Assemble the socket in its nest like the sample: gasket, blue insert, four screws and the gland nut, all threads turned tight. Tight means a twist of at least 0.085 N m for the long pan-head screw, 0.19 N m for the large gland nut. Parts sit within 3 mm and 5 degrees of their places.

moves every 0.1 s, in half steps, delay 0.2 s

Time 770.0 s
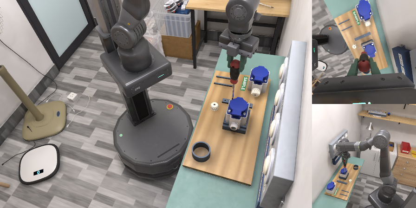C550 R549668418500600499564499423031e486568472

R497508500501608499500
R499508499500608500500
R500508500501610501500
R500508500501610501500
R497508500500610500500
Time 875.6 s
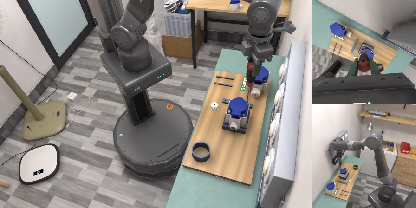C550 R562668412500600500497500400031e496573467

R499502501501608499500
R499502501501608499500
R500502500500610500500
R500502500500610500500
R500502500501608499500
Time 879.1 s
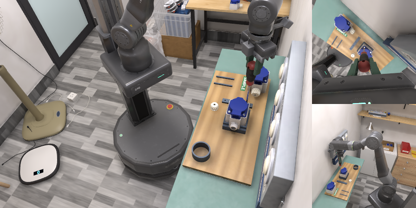C550 R562667413499600500556501417031e496573467

R497498500499392499500
R496498498500392500500
R496498498500400500500
R497504500500438500500
R497510503500478500500
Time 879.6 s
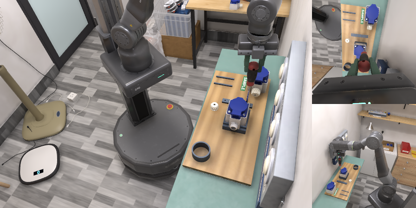C550 R562667412500600500600500502031e496573467

R499508501
R496502501500500500500
hold
hold
R497502500500544500500
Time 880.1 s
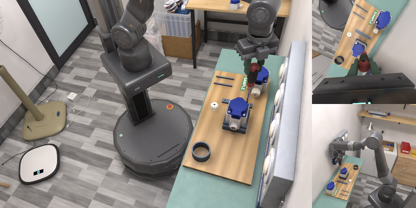C550 R562668412500600500598500521031e496573467

R499502501501590501500
R497502503500608500500
R497502503500608500500
R497502503500608500500
R499502501501610501500
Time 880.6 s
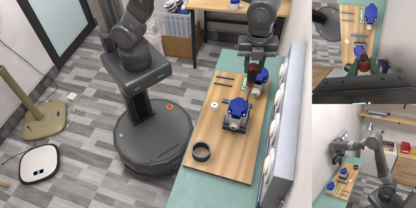C550 R562668412500600500592500461031e496573467

R499502501501610501500
R497502503500610500500
R497502503500610500500
R499502501500610500500
R499502501501608499500
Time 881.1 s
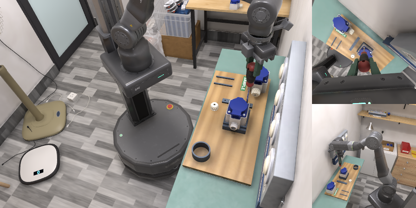C550 R562668413500600500516500401031e496573467

R499502501501608499500
R499502501501610499500
R500502500500610500500
R500502500500608500500
R500502500501608499500
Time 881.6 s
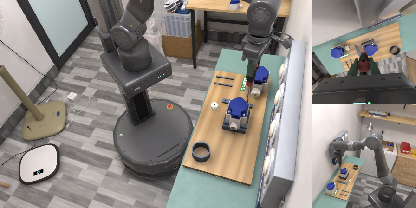C550 R562668412500600500426500433031e496573467

R499502501501610499500
R499502501499610499500
R499502501499610499500
R499502499501610499500
R497502497501608499500
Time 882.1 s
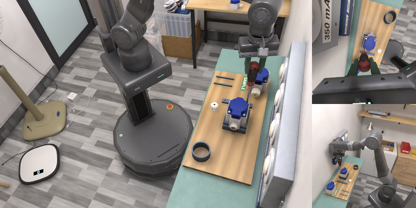C550 R562668412500600500403500526031e497573467

R497502500499608499500
R496502501499610499500
R497502500499602499500
R497496500500564500500
R497490500500518500500
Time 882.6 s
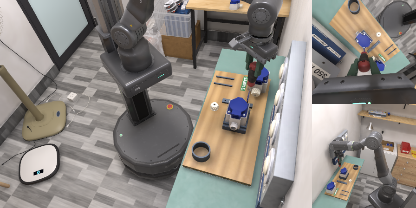C550 R562668412500600500469500595031e496573466

R499488501499462499500
R499492501499416499500
R499496501500396500500
R499498501500394500500
R499498501500394500500
